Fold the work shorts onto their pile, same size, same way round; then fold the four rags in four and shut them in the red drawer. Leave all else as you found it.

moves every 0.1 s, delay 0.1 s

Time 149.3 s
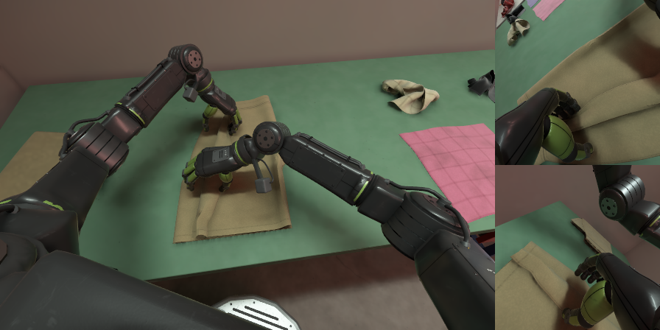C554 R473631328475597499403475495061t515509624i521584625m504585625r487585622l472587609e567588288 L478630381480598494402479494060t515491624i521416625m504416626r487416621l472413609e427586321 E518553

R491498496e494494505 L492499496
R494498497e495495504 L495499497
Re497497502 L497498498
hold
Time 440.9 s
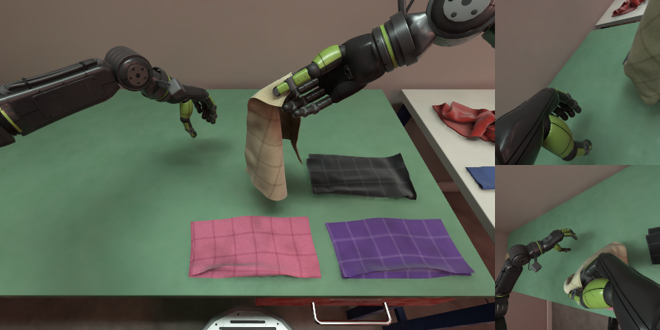C552 R513555331410526465493571570000t515541625i521552626m504549627r487547622l472549609e615523279 L471607367514598489439500421050t515486625i521421625m504421625r487420622l472418610e396555299 E500552

L499500499
hold
hold
hold
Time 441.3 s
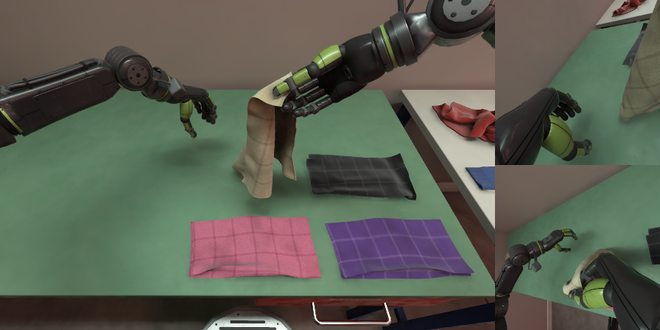C552 R513555331410526465493571570000t515541625i521552626m504549627r487547622l472549609e615523279 L471607367514598489439500421050t515486625i521421625m504421625r487420622l472418610e396556299 E500552

hold
R500497500 L493497499499498498500
R500496501 L485496498497496495500
R500494501 L476494497495494492500
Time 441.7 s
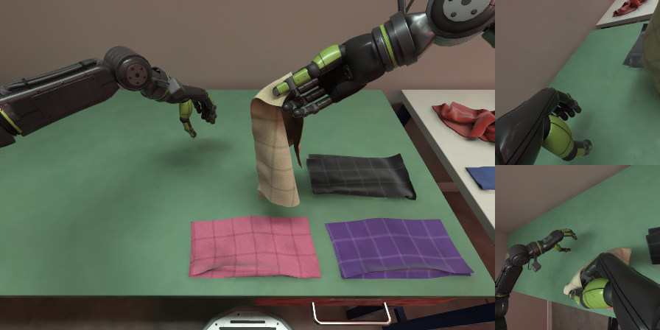C552 R513555331410526465493571570000t515541625i521552626m504549627r487547622l472549609e615523279 L470607367515598489440500420050t515486625i521421625m504421625r487420622l472418610e395556298 E500552

R501493501 L471493496494493490500
R501492502500501501500 L470494495494492489500
R502492502 L473495494494492489500
R502493502 L478496493494492489500
